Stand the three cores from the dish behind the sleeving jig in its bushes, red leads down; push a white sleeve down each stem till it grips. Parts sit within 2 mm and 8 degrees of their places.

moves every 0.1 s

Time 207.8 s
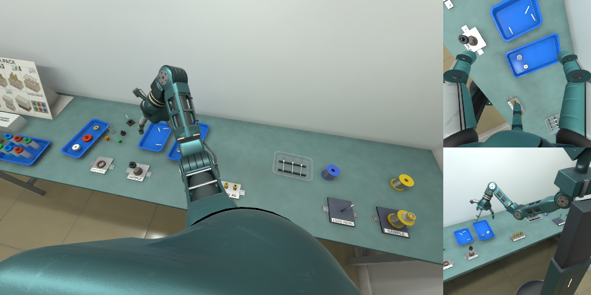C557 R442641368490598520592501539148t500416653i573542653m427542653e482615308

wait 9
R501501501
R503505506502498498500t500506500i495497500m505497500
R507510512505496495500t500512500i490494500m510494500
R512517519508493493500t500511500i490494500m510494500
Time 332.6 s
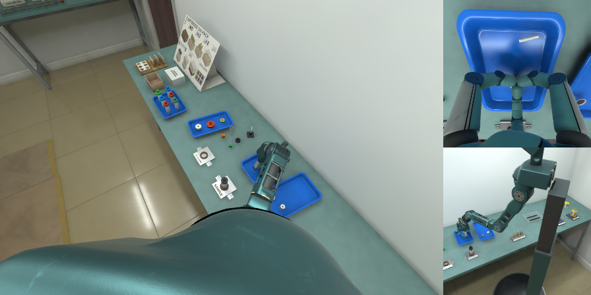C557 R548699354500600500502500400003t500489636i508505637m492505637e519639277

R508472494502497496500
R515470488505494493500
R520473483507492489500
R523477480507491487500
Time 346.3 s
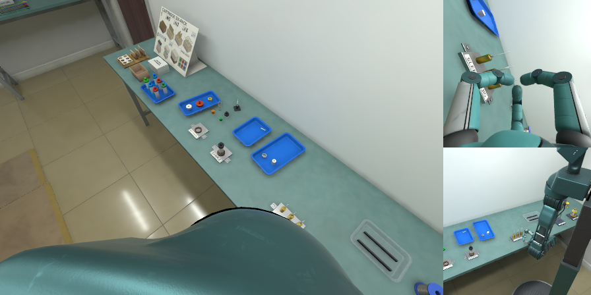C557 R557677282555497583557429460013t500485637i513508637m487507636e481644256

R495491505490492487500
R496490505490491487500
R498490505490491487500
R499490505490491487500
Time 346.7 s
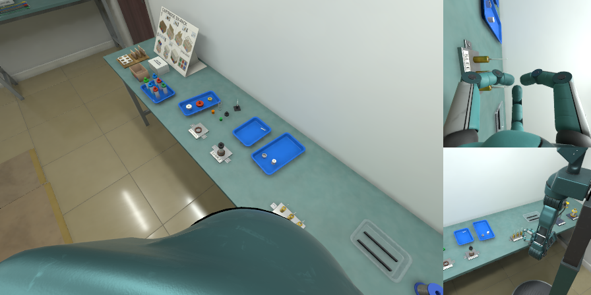C557 R555673285543500590545413479013t500485637i513508637m487507636e480644255

R500490505490490487500
R500489505490490488500
R501489506490490488500
R501489507490490487500
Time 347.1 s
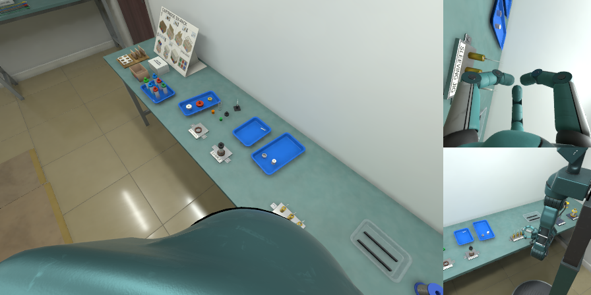C557 R555669287530508595530405498013t500485637i513508637m487507636e480644252

R502490507490490487500
R503490507491490488500
R503490508491490487500
R504490509491490487500
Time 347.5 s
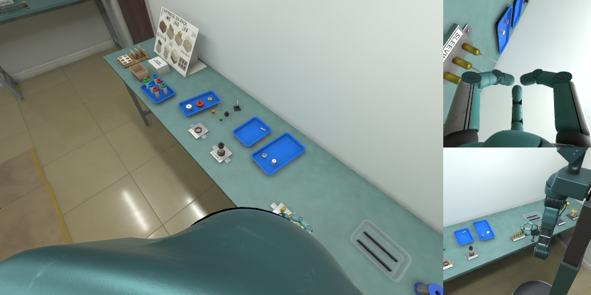C557 R556665290517517597509402516013t500485637i513508637m487507636e482645248

R504490510491490487500
R504490510491490487500
R505491511491490487500
R505493511492491488500
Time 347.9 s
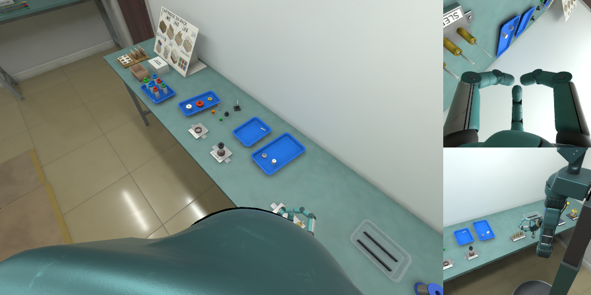C556 R557661295507528596486405529013t500485637i513508637m487507636e487646244

R503496507495494493500
hold
R500499500
hold
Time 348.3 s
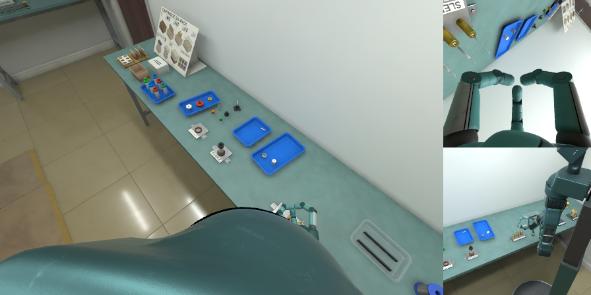C557 R558660297504532595479408532013t500485637i513508637m487507636e490646243

R500499501500499499500
R502498506497496494500
R504496511493492489500
R505495513491490487500
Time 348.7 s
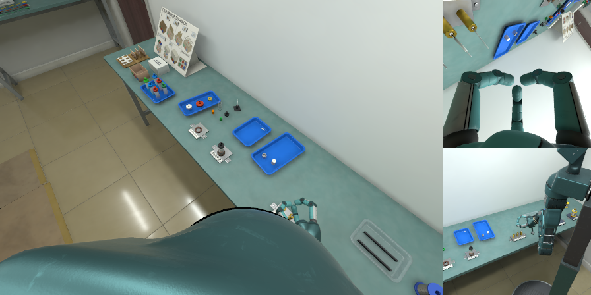C556 R559659300500538592466413536013t500485637i513508637m487507636e492647243

R506496514491490487500
R506498514491490487500
R506499515491490487500
R506499515491490487500
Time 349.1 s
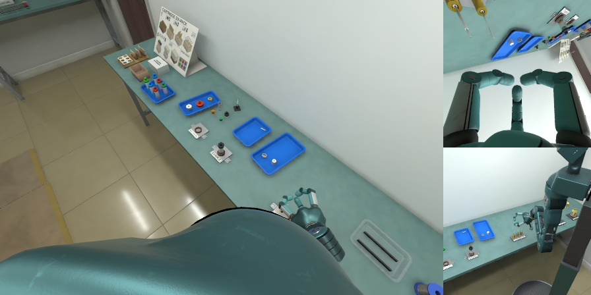C556 R561658306495551586444427540013t500485637i513508637m487507636e499647243

R506500515491490487500
R507501516491490487500
R507501516490490487500
R507501516490490487500
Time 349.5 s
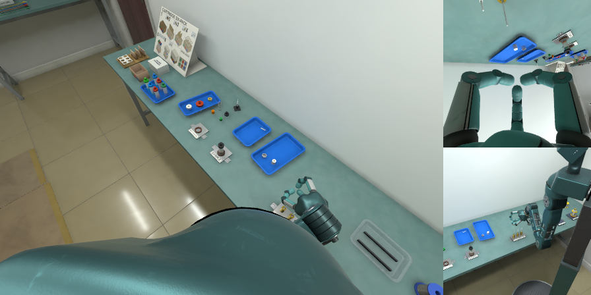C556 R564659312494564576425446539013t500485637i513508637m487507636e506648246

R506501517491490487500
R506502517491491487500
R506502517491491487500
R506501517491490487500
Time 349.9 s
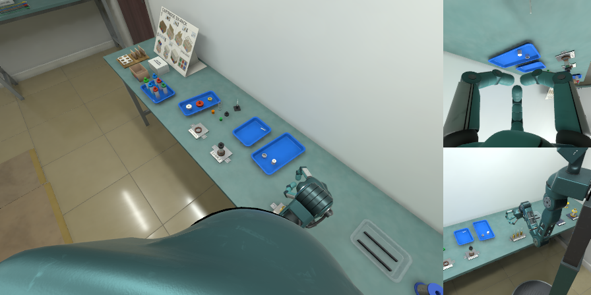C557 R567660320497575566412467533013t500485637i513508637m487507636e511647251

R506501518491490487500
R506502518490490487500
R506502518490490487500
R506502518491491487500
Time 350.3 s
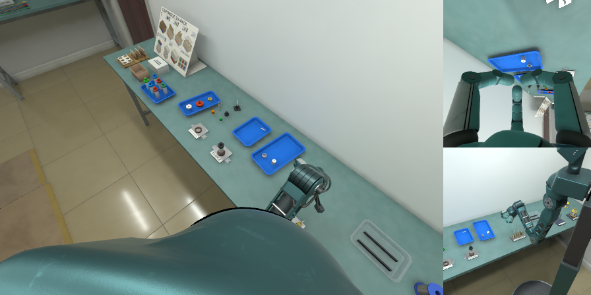C557 R570661327503584554403490522013t500485637i513508637m487507636e514646257

R506502518491491487500
R506502517491490487500
R505502517491490487500
R505502517491490487500
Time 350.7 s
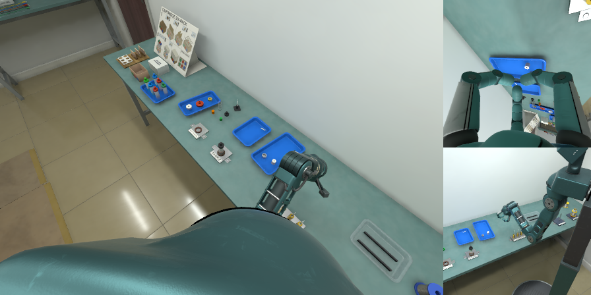C557 R572662334513589543401511507013t500485637i513508637m487507636e515645262

R506502518491490487500
R506502517491490487500
R506502517491490487500
R505502517491490487500
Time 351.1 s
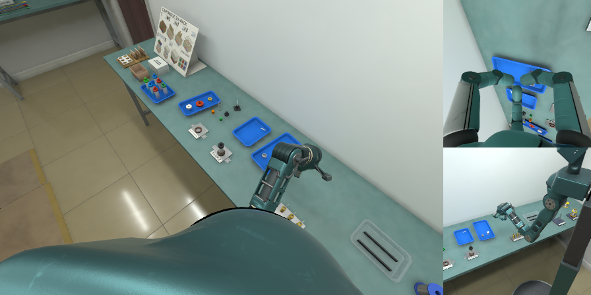C557 R575663342525591533405530489013t500485637i513508637m487507636e516643267

R505502517491490487500
R505502517491490487500
R505502517491490487500
R505502516492490487500
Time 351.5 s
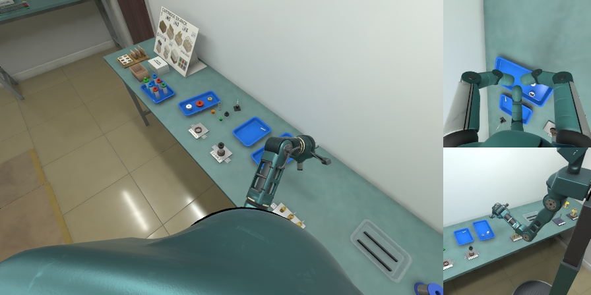C557 R578664348537589526414543472013t500485637i513508637m487507636e516642272

R505503515492491488500
R504502512494493491500
R502501508496495494500
R501500504498498497500
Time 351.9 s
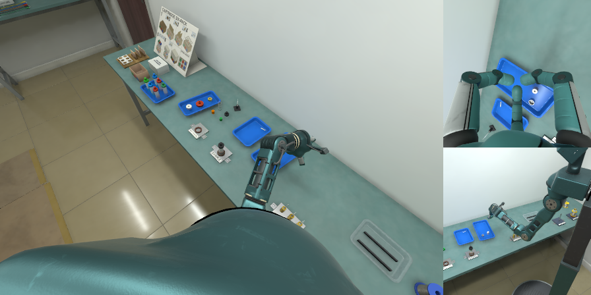C557 R580665353547586521425551458013t500485637i513508637m487507636e515641274

hold
hold
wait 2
B501500500
B508500504
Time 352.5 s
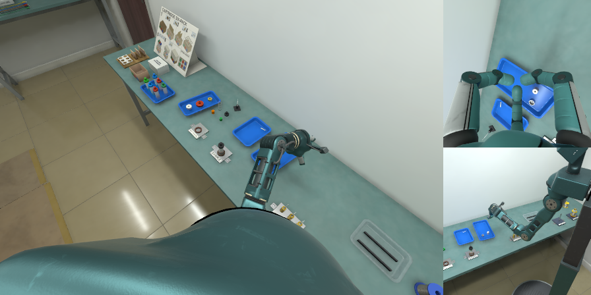C556 R580665354547586521425552458013t500485637i513508637m487507636e515641275

B521500510
B535501517
B547501523
R501504506 B556501526
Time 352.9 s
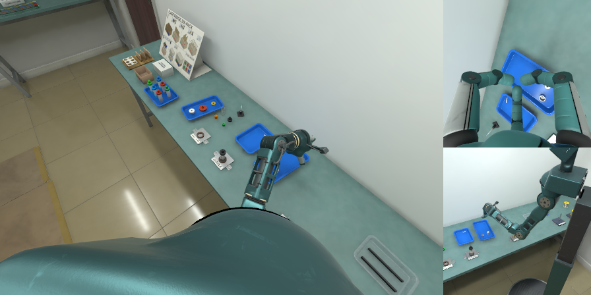C556 R580664354547585522425552459013t500485637i513508637m487507636e516641276

B559501527
B558502528
B552501526
B542501519
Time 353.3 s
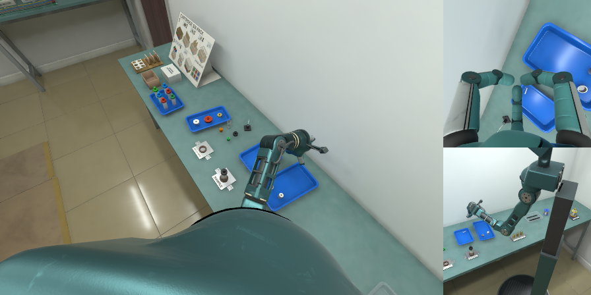C557 R579665353547586521425551458013t500485637i513508637m487507636e515641274

R499498497 B530501513
B516500507
hold
hold
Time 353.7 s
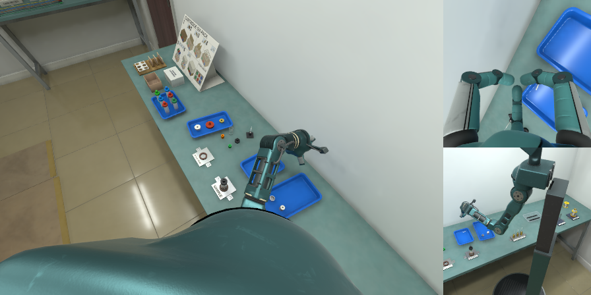C557 R579665353547586521425551458013t500485637i513508637m487507636e515641273

hold
hold
hold
hold
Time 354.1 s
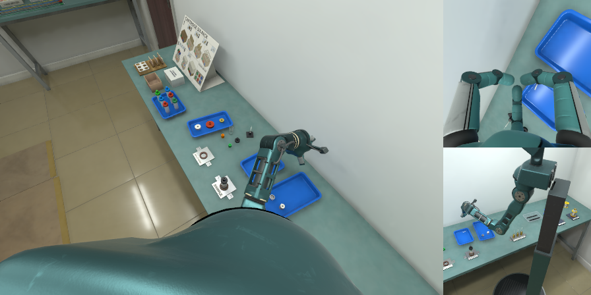C557 R580665353547586521425552458013t500485637i513508637m487507636e515641275

hold
hold
R496502500500500503500
R492506503499501506500
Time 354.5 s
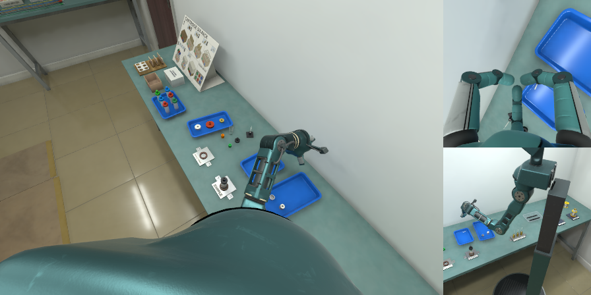C556 R579665354546586521424550459013t500485637i513508637m487507636e515641275

R488511507498501510500
R484514508498501514500
R482515507497502516500
R481515507497502517500
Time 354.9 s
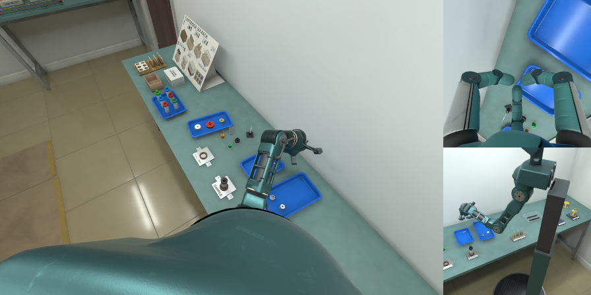C557 R572671356529594517415534459013t500485637i513508637m487507636e517639279

R481517507497502517500
R483518506496502516500
R488520505493501513500
R494522504491501510500
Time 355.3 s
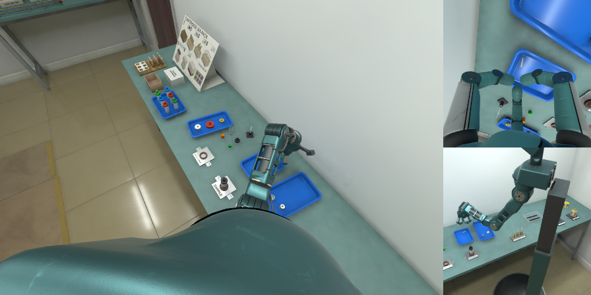C556 R564679359507599510409511460013t500485637i513508637m487507636e520635286

R498518502491501507500
R499512501494500504500
R500505500
R500501499499500500500
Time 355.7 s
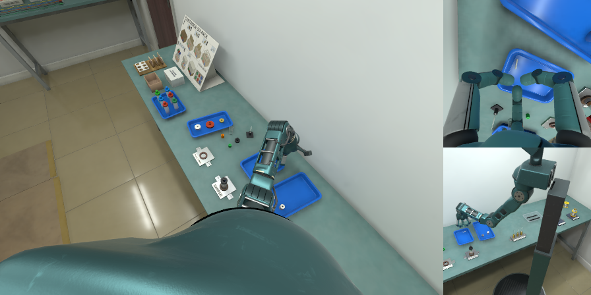C557 R563685359500600500409500460013t500485637i513508637m487507636e522631290

hold
hold
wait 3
Rt500494500i505503500m495503500
Rt500489500i509505500m490506500
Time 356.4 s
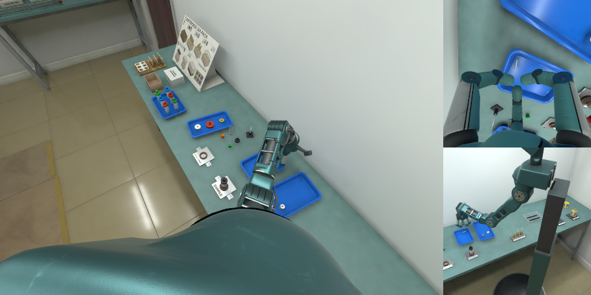C557 R563685359500600500408500460015t500484637i514508637m487508636e522631291

Rt500484500i513508500m486508500
Rt500485504i515509506m484509506
Rt500485511i516509513m487508512
Rt500483515i513507513m487508514
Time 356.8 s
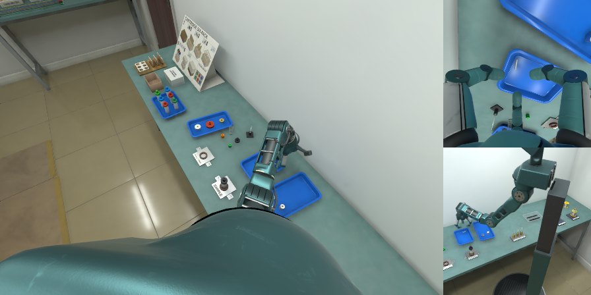C557 R563685359500600500408500460053t500465641i530518643m470518642e522631291

Rt500482511i516509510m484509511
Rt500481505i516509504m483510505
Rt500481501i517510502m483510502
Rt500481500i517510500m483510500
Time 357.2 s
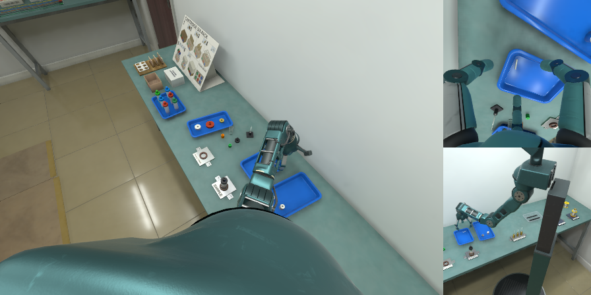C557 R563685359500600500408500460098t500442653i549529652m450529653e522631291

R502500499499501499500t500482500i517510500m484509500
R505500496498503498500t500484500i516509500m484509500
R509500493495506495500t500488501i513508500m487508500
R514501489492509492500t500492500
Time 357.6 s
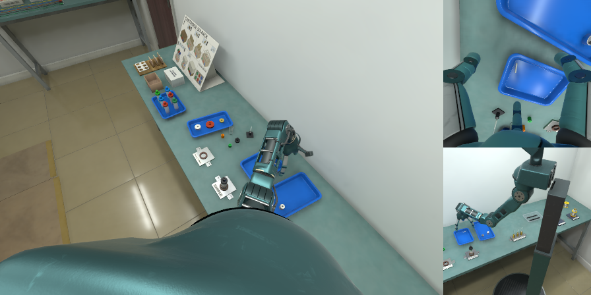C556 R566685357504600496407502464144t500420653i570540653m430540653e522631292

R516501487491510491500t500494500
R517501486491510490500t500498499
R516503486491510490500
R514505487492509492500
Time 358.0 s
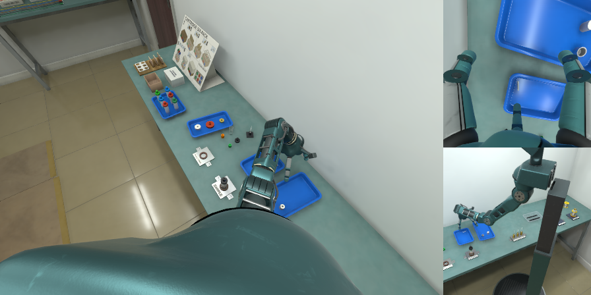C557 R573686351516597481403512478148t500416652i573542653m427542653e523627296

R510509490494507494500
R505513495
R501514499
R500511500
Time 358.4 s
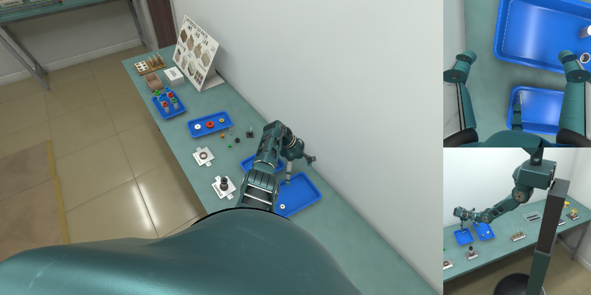C557 R576691348520595475403516483148t500416652i573542653m427542653e524624299

R500507499
R499503496
R499501493
R499500492
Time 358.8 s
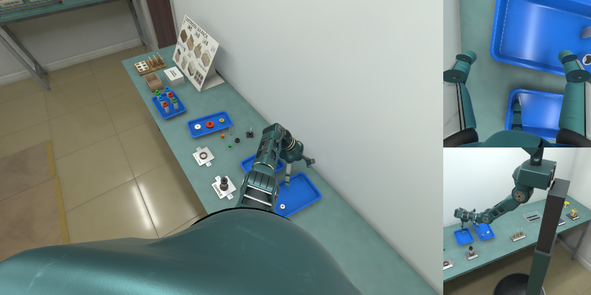C557 R576693346520595475403516483148t500416652i573542653m427542653e524626298

R499499493
R499498494
R498494497
R499489499
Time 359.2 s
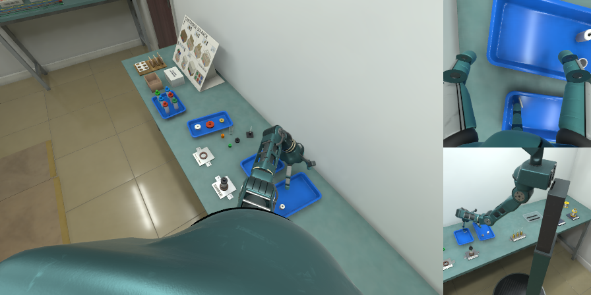C557 R575691344520595475403516483148t500416652i573542653m427542653e523629295

R500486500
R500486500
R499489500
hold
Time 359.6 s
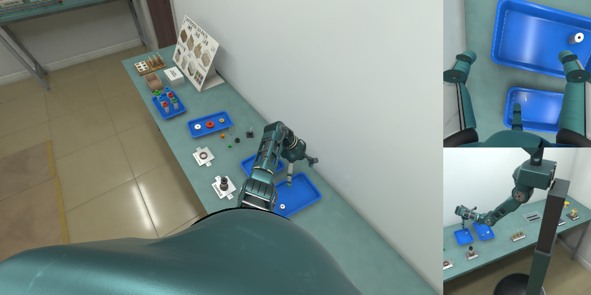C556 R575686344520595475403516483148t500416652i573542653m427542653e522629294

hold
hold
hold
R497500504502500502500
